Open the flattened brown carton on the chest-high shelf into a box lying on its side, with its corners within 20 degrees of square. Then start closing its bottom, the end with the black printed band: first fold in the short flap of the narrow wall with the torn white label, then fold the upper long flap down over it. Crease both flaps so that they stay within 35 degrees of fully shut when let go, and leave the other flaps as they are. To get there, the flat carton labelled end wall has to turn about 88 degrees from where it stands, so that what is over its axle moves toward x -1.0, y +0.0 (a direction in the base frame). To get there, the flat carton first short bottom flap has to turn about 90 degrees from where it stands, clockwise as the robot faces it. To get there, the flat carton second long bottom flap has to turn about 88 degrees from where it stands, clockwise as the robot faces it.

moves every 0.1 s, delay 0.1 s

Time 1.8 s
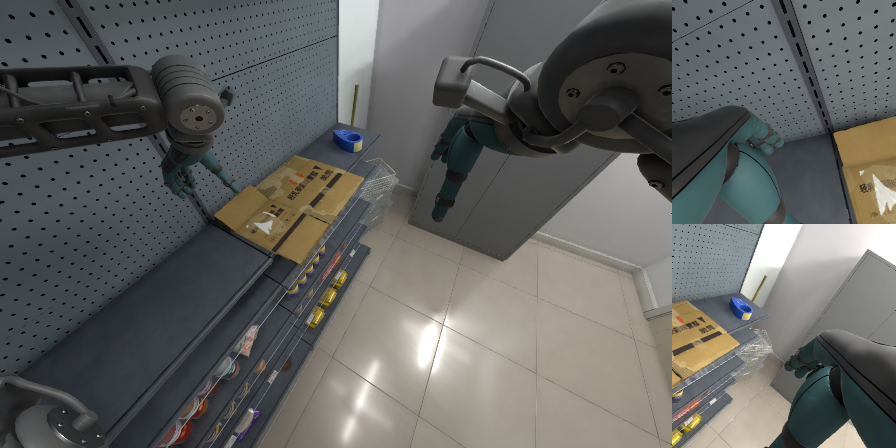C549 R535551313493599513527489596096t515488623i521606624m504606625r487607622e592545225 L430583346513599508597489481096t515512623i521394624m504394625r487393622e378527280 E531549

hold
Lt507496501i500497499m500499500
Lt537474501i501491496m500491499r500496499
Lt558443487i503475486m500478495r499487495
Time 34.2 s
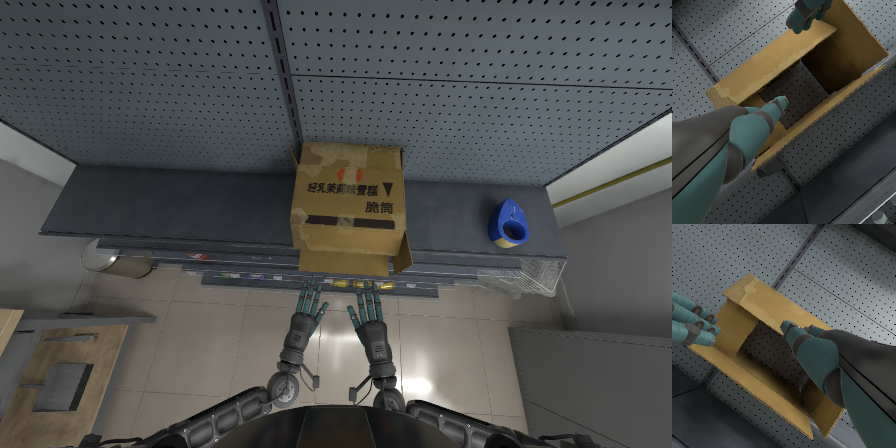C569 R518677249491573568490432572029t555604574i527643597m504653602r482645597e610627181 L480692252512575564478565428028t556396574i526360601m504347602r483358601e392629178 E500569

hold
hold
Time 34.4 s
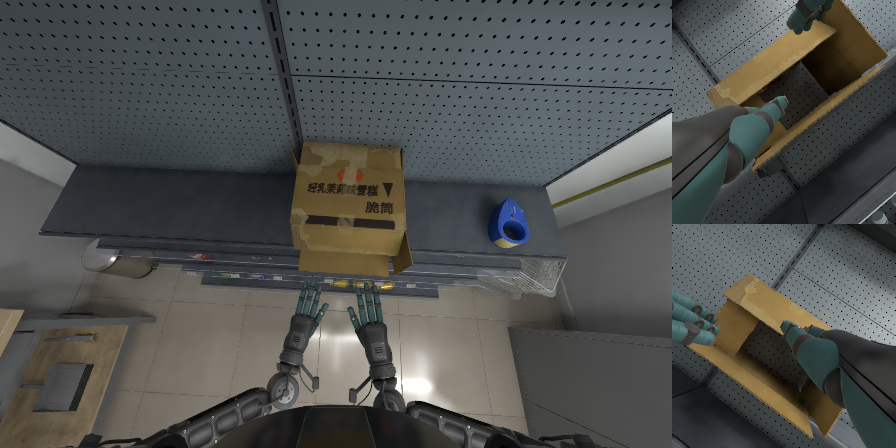C569 R518677249491573568490432572029t555604574i527643597m504653602r482645597e610627181 L480692252512575564478565428028t556396574i526360601m504347602r483358601e392629178 E500569

hold
hold
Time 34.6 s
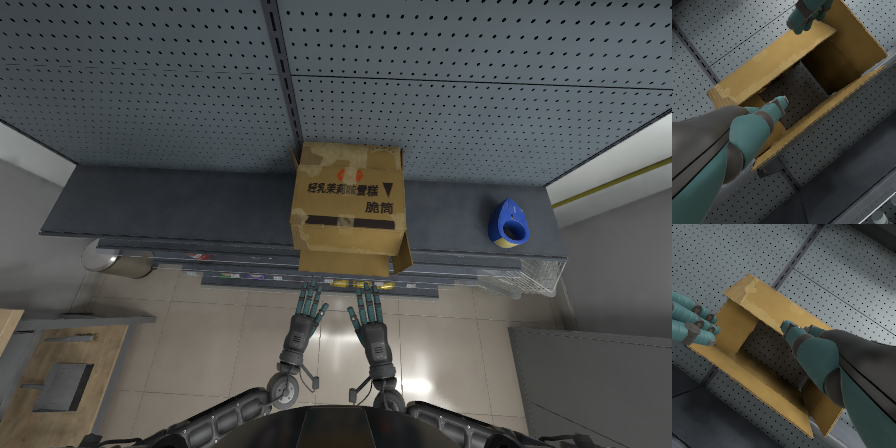C569 R518677249491573568490432572029t555604574i527643597m504653602r482645597e610627181 L480692252512575564478565428028t556396574i526360601m504347602r483358601e392629178 E500569

hold
hold
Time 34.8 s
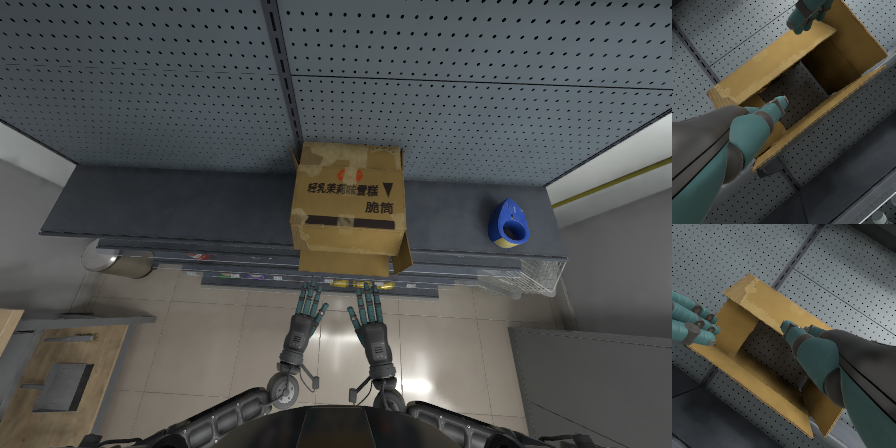C569 R518677249491573568490432572029t555604574i527643597m504653602r482645597e610627181 L480692252512575564478565428028t556396574i526360601m504347602r483358601e392629178 E500569

hold
hold
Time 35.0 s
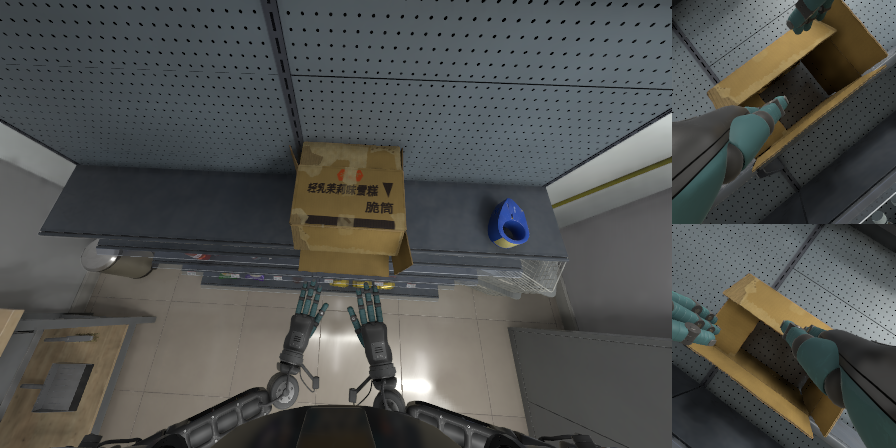C569 R518677249491573568490432572029t555604574i527643597m504653602r482645597e610627181 L480692253512575564478565428028t556396574i526360601m504347602r483358601e392629178 E500569

done
